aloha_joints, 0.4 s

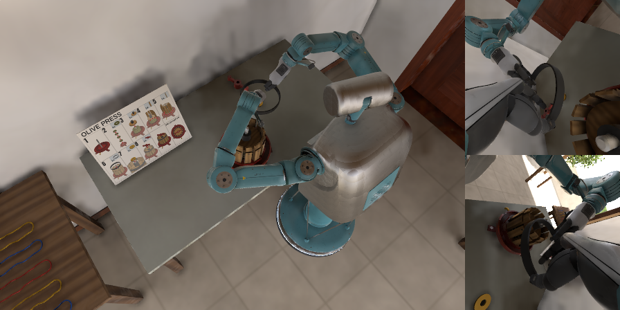R joints 115 16 -70 96 98 -70 -28, 501 66 1009, 34 8 -94, -25 97 -1, 15, tips 15 25 125, 15 67 125, 6 44 74. L joints 127 68 -78 127 106 -69 -18, 468 199 1010, 34 9 -94, -25 97 0, 15, tips 15 -25 125, 15 -68 125, 7 -43 75. Torso joints 147. Base. Camera -80 728 2107, 34 -27 -90, -61 -80 1
[2.218, 1.180, -1.369, 2.211, 1.844, -1.196, -0.309, 0.16, 0.015, -0.025, 0.125, 0.015, -0.068, 0.125, 0.007, -0.043, 0.075, 2.003, 0.283, -1.221, 1.675, 1.711, -1.226, -0.490, 0.16, 0.015, 0.025, 0.125, 0.015, 0.067, 0.125, 0.006, 0.044, 0.074, 0.147, 0.000, 0.000, 0.000]

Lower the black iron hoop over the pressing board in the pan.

[2.230, 1.504, -1.269, 2.251, 2.056, -1.333, -0.563, 0.01, 0.016, -0.046, 0.119, 0.015, -0.067, 0.125, 0.007, -0.043, 0.075, 2.087, 0.020, -1.259, 1.597, 1.631, -1.170, -0.287, 0.01, 0.016, 0.045, 0.119, 0.015, 0.067, 0.125, 0.006, 0.044, 0.075, 0.147, 0.000, 0.000, 0.000]
